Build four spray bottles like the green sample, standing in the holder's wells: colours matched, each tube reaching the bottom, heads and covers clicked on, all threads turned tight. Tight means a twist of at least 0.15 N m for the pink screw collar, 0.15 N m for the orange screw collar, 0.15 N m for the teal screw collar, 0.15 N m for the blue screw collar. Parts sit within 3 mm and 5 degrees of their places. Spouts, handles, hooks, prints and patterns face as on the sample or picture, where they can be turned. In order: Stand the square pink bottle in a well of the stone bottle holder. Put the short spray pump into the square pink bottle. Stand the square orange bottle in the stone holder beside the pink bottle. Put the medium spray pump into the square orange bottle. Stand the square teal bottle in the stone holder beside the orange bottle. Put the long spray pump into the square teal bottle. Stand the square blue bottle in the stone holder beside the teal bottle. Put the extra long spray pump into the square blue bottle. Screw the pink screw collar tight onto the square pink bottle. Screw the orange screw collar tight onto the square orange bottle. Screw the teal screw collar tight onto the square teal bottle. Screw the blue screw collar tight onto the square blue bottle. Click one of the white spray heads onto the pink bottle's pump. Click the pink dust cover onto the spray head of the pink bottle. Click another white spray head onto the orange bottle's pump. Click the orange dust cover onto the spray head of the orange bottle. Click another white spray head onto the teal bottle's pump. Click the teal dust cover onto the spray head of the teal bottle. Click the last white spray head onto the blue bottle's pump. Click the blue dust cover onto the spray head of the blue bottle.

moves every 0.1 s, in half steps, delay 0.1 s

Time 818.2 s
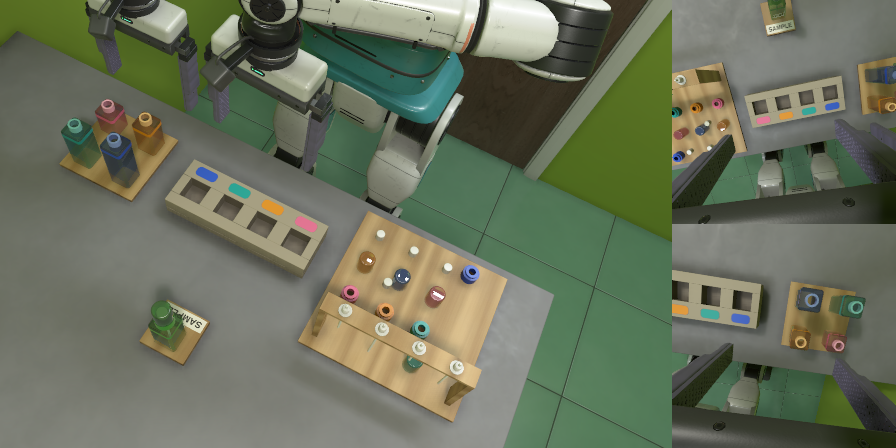C562 R449705410500600500410500543128e413655475 L499682370500600500413500549128e574616366

R455528522 L579534452500498500500
R450530525500500500460 L584536449e582516477
R446532527500502502460 L584538447500498498500e581518483
R444534527500502502460 L584538449500498498500e579524485
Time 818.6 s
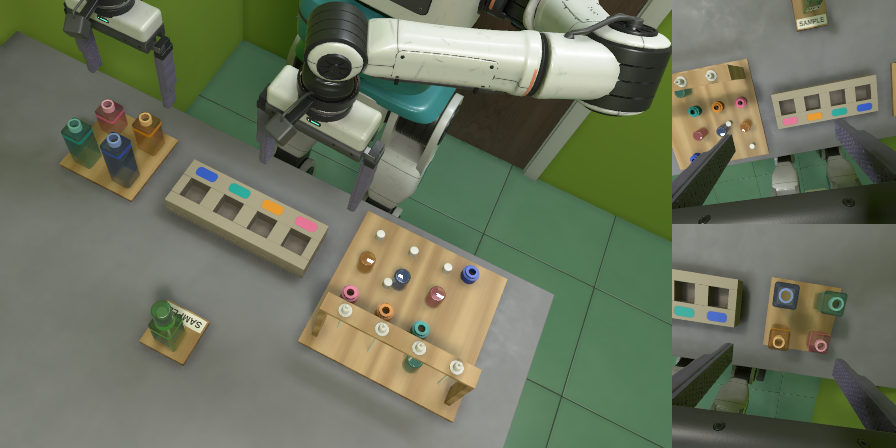C562 R440711415501600500410501543128e412657483 L514688360499600500412500548128e587619361

R446534525500500500460 L584538449e578528489
R452532524502500500460 L584538447500498498500e575528494
R463536519502500502464 L584538447e575530498
R474542513 L584538447500498500500e572528504
